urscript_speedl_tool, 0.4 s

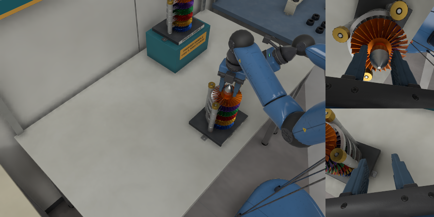R 344 817 840, -69 71 14, 20 0 98, 43. L 242 792 717, 0 100 0, 87 0 -50, 44. Base. Camera 1004, -1 78 62, 100 1 0

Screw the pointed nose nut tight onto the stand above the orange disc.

speedl(in_tool([0.000, 0.000, 0.000, 0.00, 0.00, 0.00]), a=5) # right
rq_move(139) # right
speedl(in_tool([0.001, -0.001, 0.000, 0.00, 0.00, -0.91]), a=5) # left
rq_move(245) # left
set_base([0.000, 0.000, 0.000])
